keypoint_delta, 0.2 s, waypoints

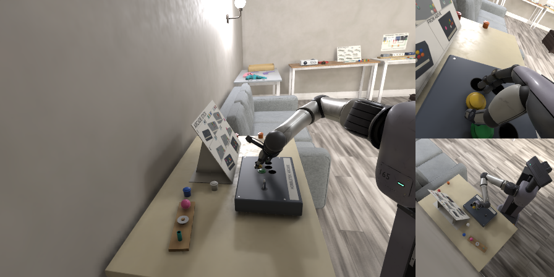R 172 478 871, -42 88 22, 53 3 85, 39, tips 13 14 105, 20 64 105, 5 66 105, -8 34 54. Base. Camera 553, -3 37 93, 100 9 0

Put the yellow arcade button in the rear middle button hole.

R499487498495498495499500504t500500500i499500500m500501500r500500501 B500500500
